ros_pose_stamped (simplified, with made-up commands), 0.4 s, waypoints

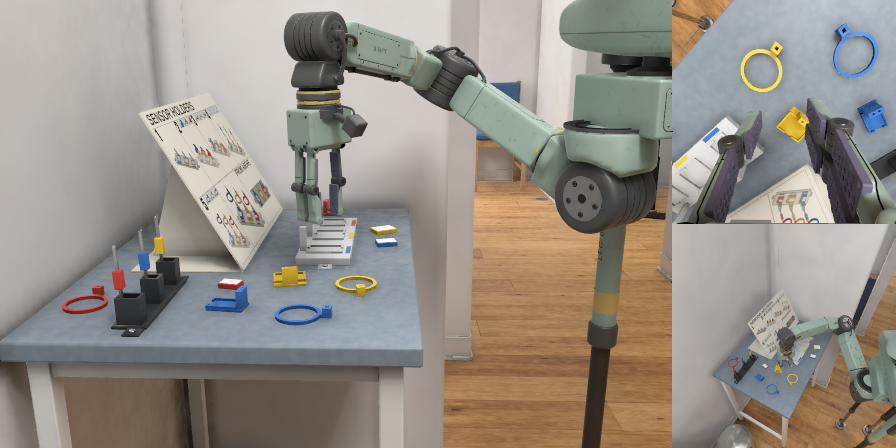R 650 -79 128, -1 0 -100, 86 51 -1, 42. Base. Camera 868 892 369, -23 -94 -26, -97 24 -2
pose: {position: {x: 0.6504, y: -0.0790, z: 0.1278}, orientation: {x: -0.497, y: -0.868, z: 0.001, w: 0.005}}
gripper: {position: 0.0420}
base: {forward: 0.0000, left: 0.0000, turn_left: 0.000}

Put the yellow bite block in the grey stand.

pose: {position: {x: 0.6925, y: -0.0914, z: 0.0748}, orientation: {x: -0.719, y: -0.695, z: 0.001, w: 0.003}}
